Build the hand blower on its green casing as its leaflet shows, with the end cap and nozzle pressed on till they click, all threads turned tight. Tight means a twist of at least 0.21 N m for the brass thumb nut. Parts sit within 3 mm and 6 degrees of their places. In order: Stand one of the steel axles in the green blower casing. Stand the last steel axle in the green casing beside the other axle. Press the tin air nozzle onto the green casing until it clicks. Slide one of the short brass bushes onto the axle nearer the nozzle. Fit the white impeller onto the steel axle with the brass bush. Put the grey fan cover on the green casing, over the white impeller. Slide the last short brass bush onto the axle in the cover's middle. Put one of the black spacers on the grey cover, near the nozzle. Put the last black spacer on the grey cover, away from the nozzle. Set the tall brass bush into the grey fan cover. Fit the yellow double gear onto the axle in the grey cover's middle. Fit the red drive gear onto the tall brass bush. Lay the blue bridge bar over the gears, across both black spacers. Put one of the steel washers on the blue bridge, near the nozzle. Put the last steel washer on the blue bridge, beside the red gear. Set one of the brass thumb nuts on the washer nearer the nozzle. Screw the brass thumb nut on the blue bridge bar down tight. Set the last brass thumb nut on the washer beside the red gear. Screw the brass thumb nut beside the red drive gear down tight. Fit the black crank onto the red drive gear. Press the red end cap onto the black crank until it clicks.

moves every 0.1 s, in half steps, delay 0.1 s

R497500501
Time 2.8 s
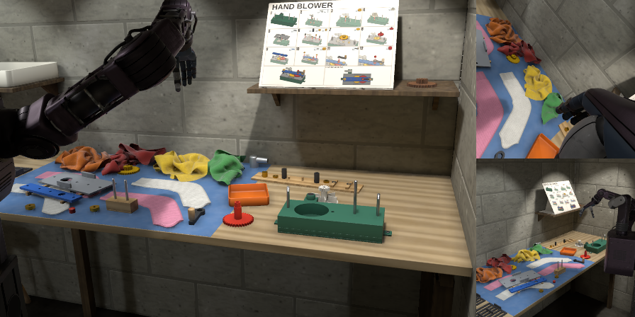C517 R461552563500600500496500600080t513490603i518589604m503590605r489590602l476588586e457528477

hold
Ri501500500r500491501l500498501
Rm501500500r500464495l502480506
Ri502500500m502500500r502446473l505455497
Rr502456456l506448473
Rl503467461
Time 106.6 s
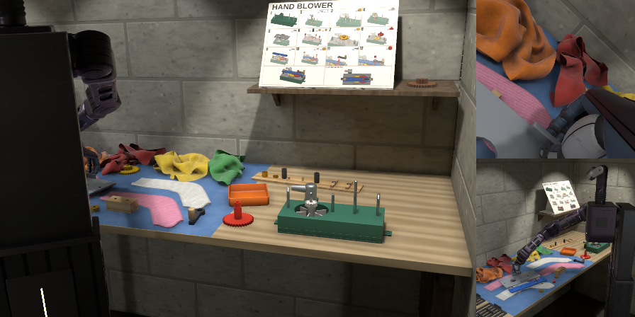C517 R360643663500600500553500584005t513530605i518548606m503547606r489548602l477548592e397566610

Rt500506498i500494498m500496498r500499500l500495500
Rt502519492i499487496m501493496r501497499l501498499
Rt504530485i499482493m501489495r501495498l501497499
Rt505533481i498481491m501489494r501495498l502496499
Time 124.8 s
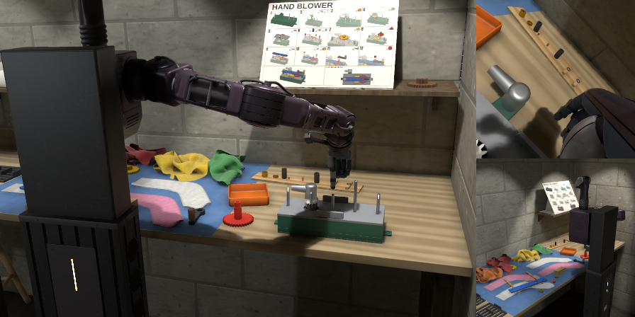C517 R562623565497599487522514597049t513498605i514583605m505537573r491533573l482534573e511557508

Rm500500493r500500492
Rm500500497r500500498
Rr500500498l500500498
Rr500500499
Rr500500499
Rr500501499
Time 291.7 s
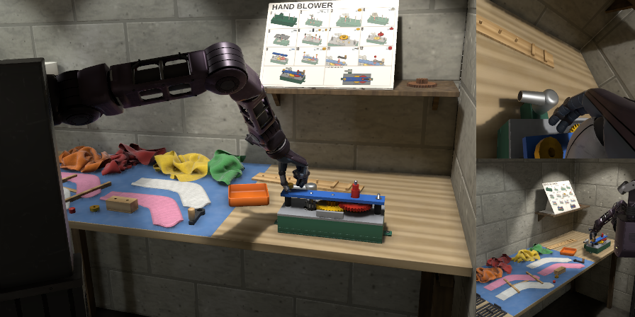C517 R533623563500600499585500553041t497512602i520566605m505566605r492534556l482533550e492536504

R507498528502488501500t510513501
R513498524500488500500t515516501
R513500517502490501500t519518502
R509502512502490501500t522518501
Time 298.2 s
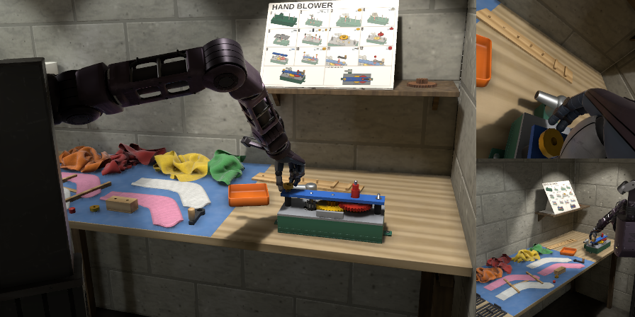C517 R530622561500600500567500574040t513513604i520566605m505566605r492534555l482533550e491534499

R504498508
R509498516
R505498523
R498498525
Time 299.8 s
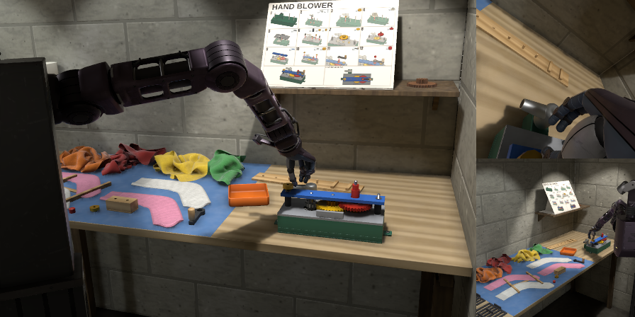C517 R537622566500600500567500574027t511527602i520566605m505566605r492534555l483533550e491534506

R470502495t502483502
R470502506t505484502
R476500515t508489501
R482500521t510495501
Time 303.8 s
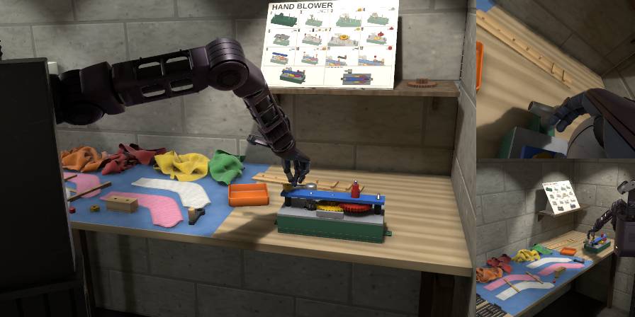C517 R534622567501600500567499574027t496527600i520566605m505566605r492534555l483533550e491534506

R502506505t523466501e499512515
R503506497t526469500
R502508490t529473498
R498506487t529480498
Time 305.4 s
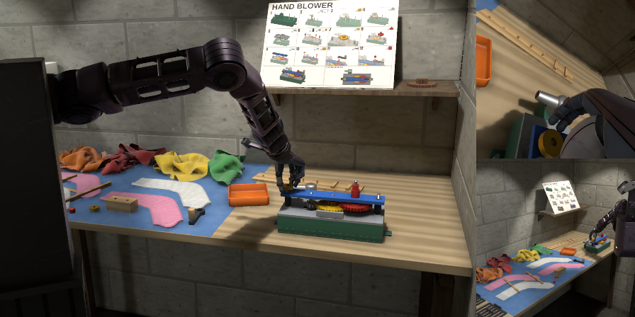C517 R530623561500600500567500574039t512515604i520566605m505566605r492534555l483533550e491533500

R497500501
R504498508
R509498516
R505500521
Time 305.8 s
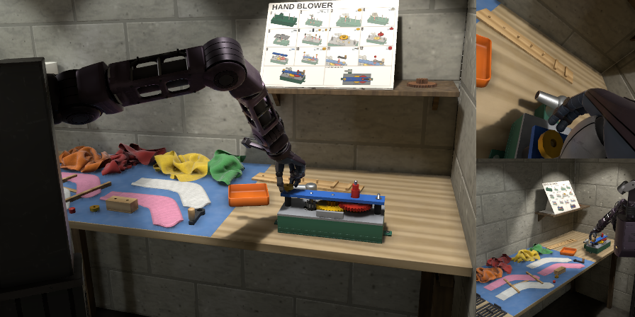C517 R531623562500600500567500574040t512513604i520566605m505566605r492534555l483533550e491533501

R498500523
R498500525
R505498523t501507500
R510500519t501509500
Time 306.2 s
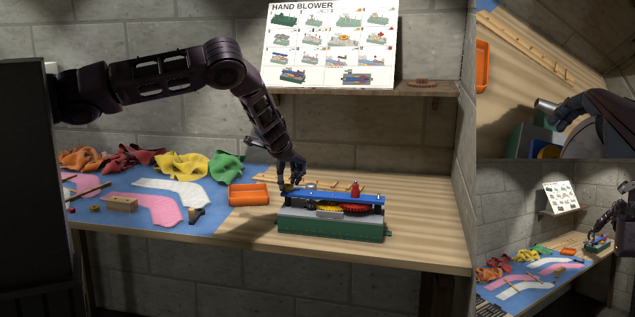C517 R531623566500600500567500574047t512506604i520566605m505566605r492534555l483533550e491534506

R516500514t500512500e494498534
R520500503t498513500
R520500492t495512499
R517498483t492508499
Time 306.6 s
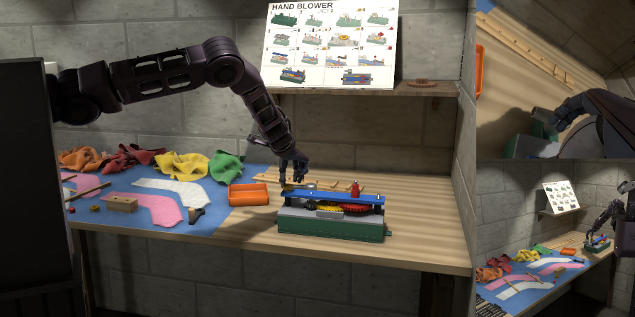C517 R534623569499600500567500574043t518510605i520566605m505566605r492534555l483533550e490533512

R513498477t490502499
R503500474t490497500e499494497
R491500473t491492501e495482513
R480500480500498500500t494488501e491474526
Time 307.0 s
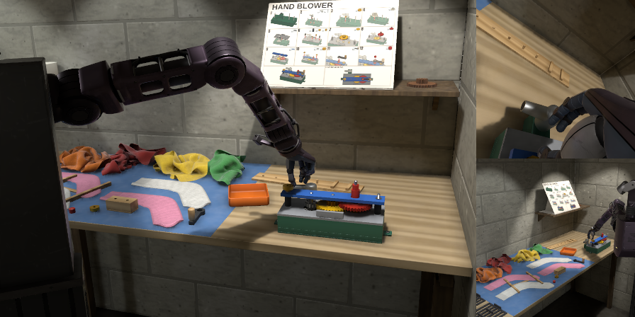C517 R538623566500600501567500574027t513526603i520566605m505566605r492534555l483533550e490533511

R472502488t498485502e485474541
R472502496t502484502e484480543
R471502504t505485502e487488536
R474500514500502500500t508489501e490494528
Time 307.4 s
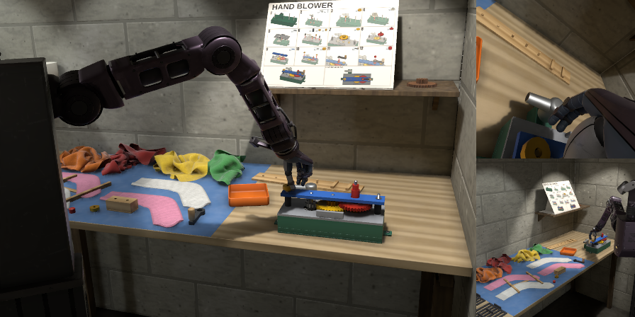C517 R535623563500600500567500574037t503516603i520566605m505566605r492534555l483533550e487527518

R482500519t511495501
R492500523t511500501
R501500522t508504501
R508500518t505507500
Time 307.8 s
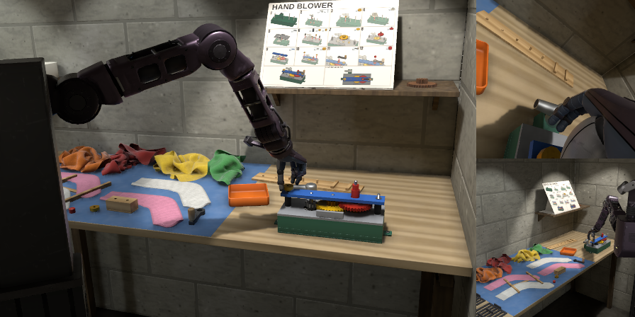C517 R532623566500600500567500574050t512503604i520566605m505566605r492534555l483533550e486526523

R515500512t502508500
R518498502t499508500
R517498493t497509500
R514498486t495509500
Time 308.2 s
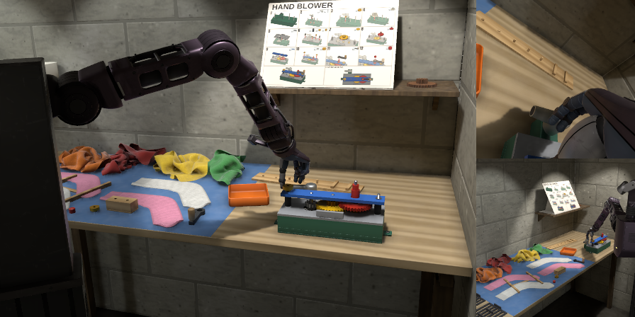C517 R534623569500600500567500574047t520506605i520566605m505566605r492534555l483533550e488530519

R510500478t493507500
R501502473t490502500
R493502472498498499500t488497500
R484502475t487491501
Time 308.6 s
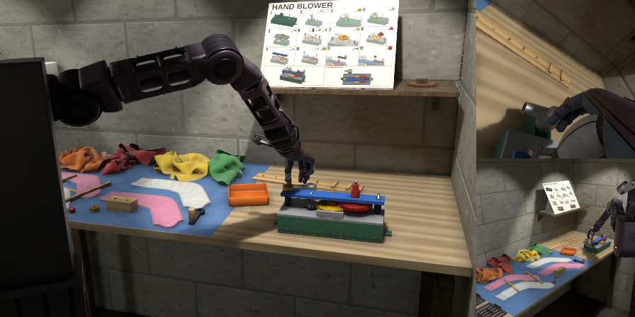C517 R537623567500600501568499574030t524524603i520566605m505566605r492534555l483533550e489532514

R477502477t485485502
R471504485t485478503
R470506494t488472503
R472504501t493466503
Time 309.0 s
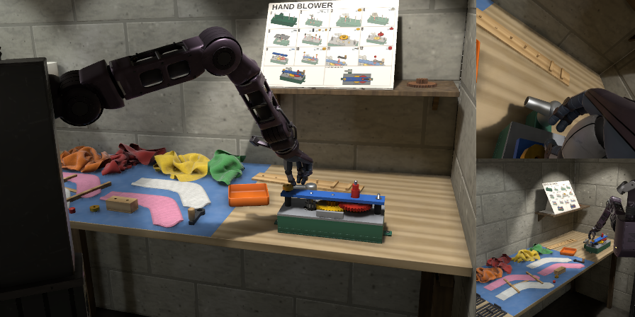C517 R535623565500600501567499574019t510535599i520566605m505566605r492534555l483533550e488527518

R474506508t499462503
R478506513t504460503
R488508517t510466501
R503512516t514480500
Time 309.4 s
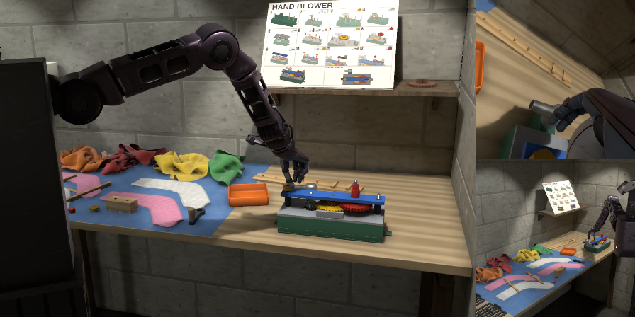C517 R533622566501600500567499574044t493510601i520566605m505566605r492534555l483533550e486526522

R513512511t517491501
R518502502t512510503
R517498495t509518504
R513498492t505523503
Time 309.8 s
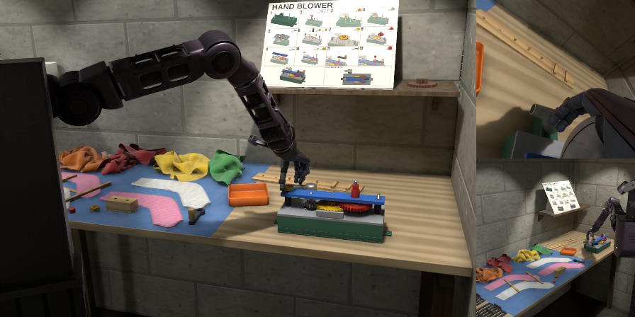C517 R534624569499600500567501574065t509488601i520566605m505566605r492534555l483533550e488530519

R512500490t501525501
R507502488t498527500
R501502485t496527499
R496500488t494526499
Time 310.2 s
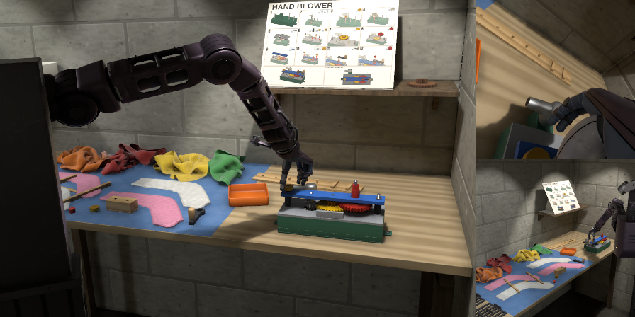C517 R536623565499600500567501574057t523496604i520566605m505566605r492534555l483533550e489532514

R489500494t492524499
R485500501t491523499
R483500507t490522498
R486500514t489521497
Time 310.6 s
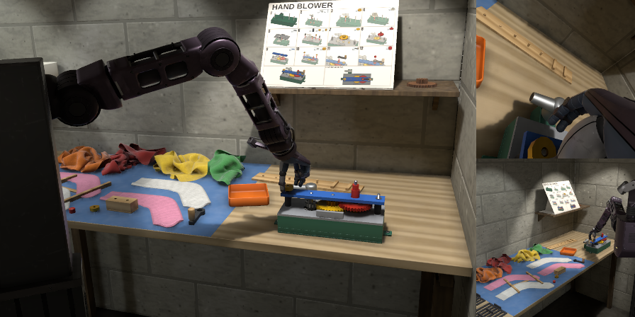C517 R533623563499600500567500574045t520508604i520566605m505566605r492534555l483533550e488528517

R493500521t491519497
R500500523t494519497
R508500526t497520497
R515500524t498522497
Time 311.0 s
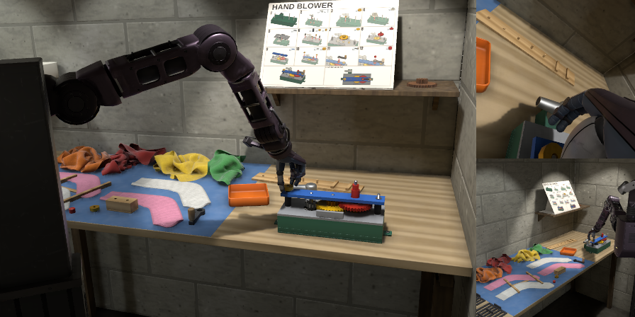C517 R531623565499600500567501574045t509509604i520566605m505566605r492534555l483533550e486527522

R523500519t499524497
R528500510t498526496
R529500502t495529496
R526500492t492530495
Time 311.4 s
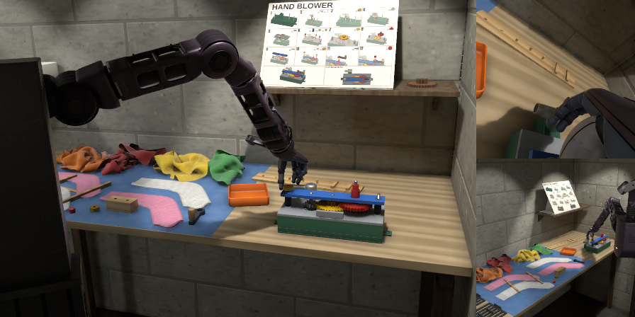C517 R533623568499600500568501574049t517504605i520566605m505566605r492534555l483533550e488531519

R522500487t489532495
R518500481t488533495
R512500479t484533495
R505498481t482532494
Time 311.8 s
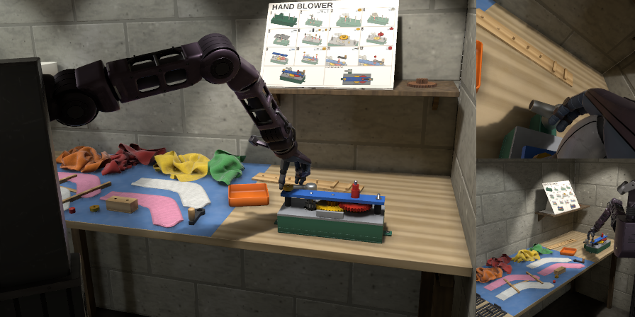C517 R534624566499600500568501574047t526506604i520566605m505566605r492534555l483533550e489532515

R498500482t480530494
R495500490t479527494
R491498495t479523494
R490500488t479520494e486480527
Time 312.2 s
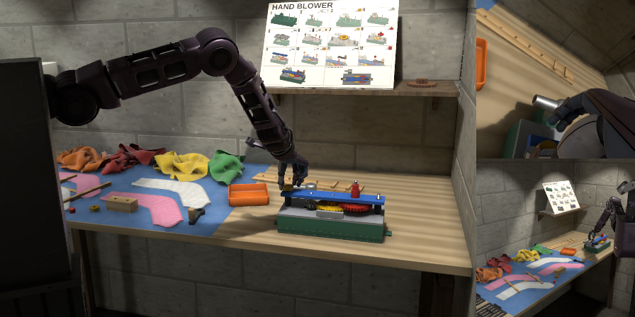C517 R532624564499600500568501574035t525518604i520566605m505566605r492534555l483533550e488528518

R490500480t480516494e486478521
R496498482t479511494e495490509
Rt479505495e498494499
R507496488t479501496
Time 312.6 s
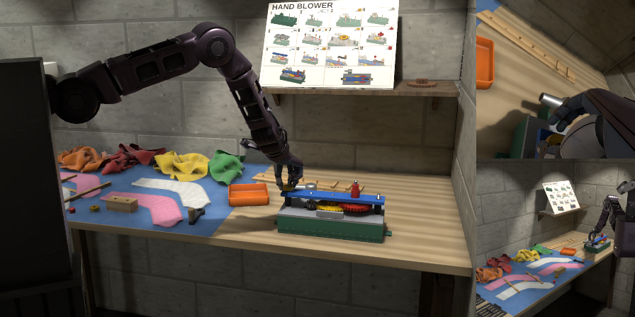C517 R529624563499600501567500574024t518529602i520566605m505566605r492534555l483533550e485525522

Rt480498497
Rt480497497
R508492490t481497498
R507486492t484497498
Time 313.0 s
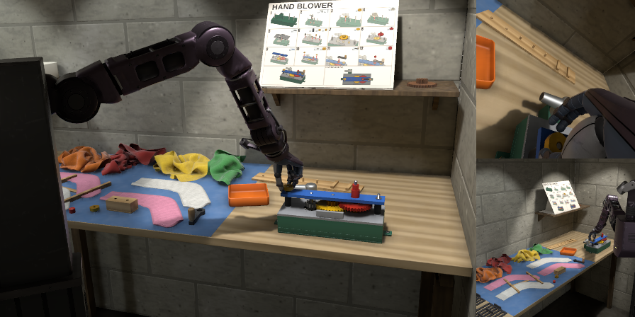C517 R529624562499600500567500574031t510522602i520566605m505566605r492534555l483533550e485525523

R495488496t497496500
R489492496t512492504
R492502499t516493504
R499510504
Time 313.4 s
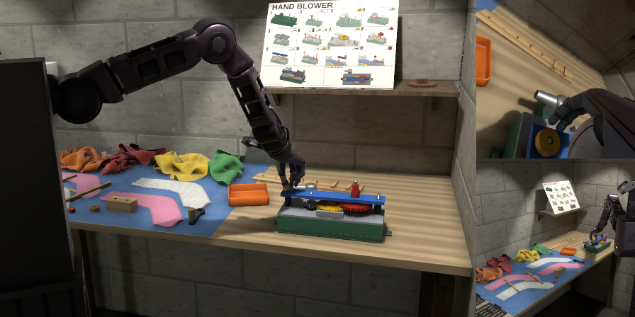C517 R530622560500600500567500574035t498518602i520566605m505566605r492534555l483533550e485522522

R501510504t508498501
R499504502
hold
hold
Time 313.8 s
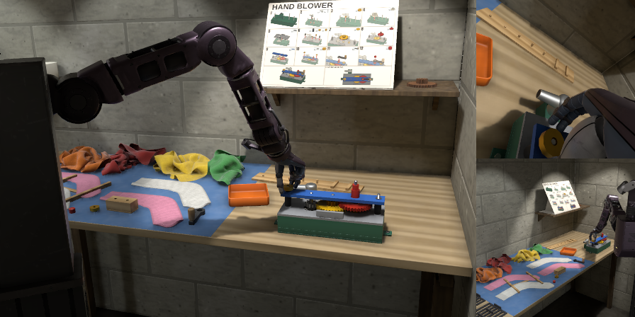C517 R530624561500600500567500574040t512513605i520566605m505566605r492534555l483533550e485524522

R504498508
R509498516
R505498521
R498498525
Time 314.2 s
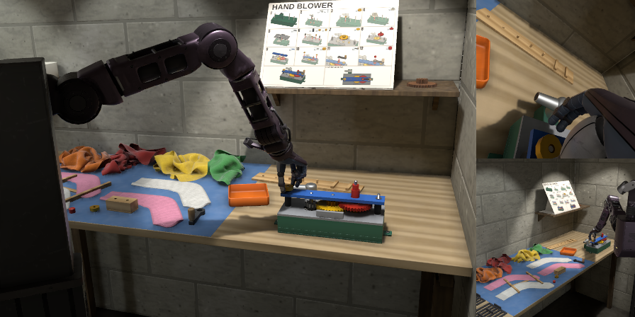C517 R532624563500600500567500574043t512510605i520566605m505566605r492534555l483533550e486525521

R497498526t501505500
R501498526t502508500
R510500519t501510499
R519500513501500498500t500511499
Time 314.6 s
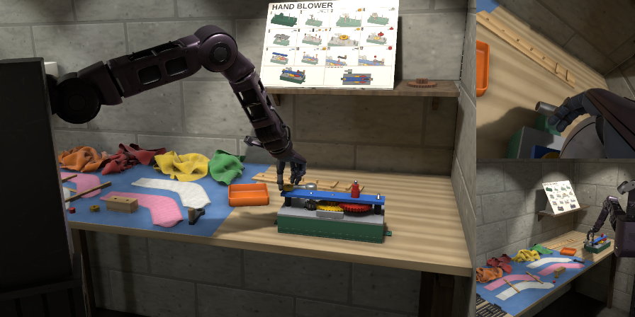C517 R532623568500600500567501574049t513504605i520566605m505566605r492534555l483533550e486527523

R521498506t499516499
R523498502t497521499
R521498495t494524499
R519498488t493526498
